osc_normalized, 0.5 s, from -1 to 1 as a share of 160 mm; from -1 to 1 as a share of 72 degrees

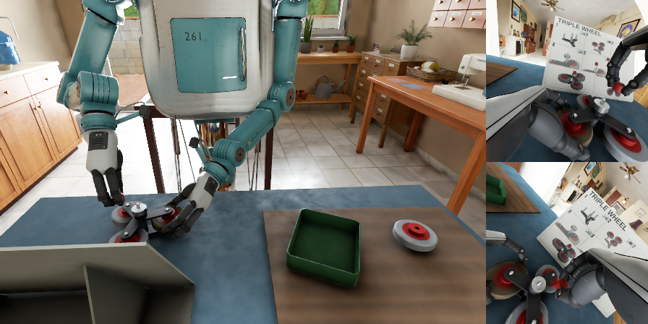R 428 -220 114, 0 1 -100, 100 5 0, 13, tips 16 33 124, 24 62 125, 6 59 126. L 410 -125 27, 10 -82 -57, -99 -12 0, 73, tips 16 1 126, 24 -87 125, 7 -88 125. Base. Camera 904 -17 437, -87 12 -48, 14 99 -1

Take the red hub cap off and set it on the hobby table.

[0.130, -0.472, -0.341, -0.003, 0.003, 0.147, 1.00, 0.003, 0.012, -0.008, 0.000, 0.000, 0.000, 0.000, 0.000, 0.000, 0.000, 0.000, 0.000, 0.000, 0.000, 0.000, -0.21, 0.000, 0.000, 0.000, 0.000, 0.000, 0.000, 0.000, 0.000, 0.000, 0.000, 0.000, 0.000]
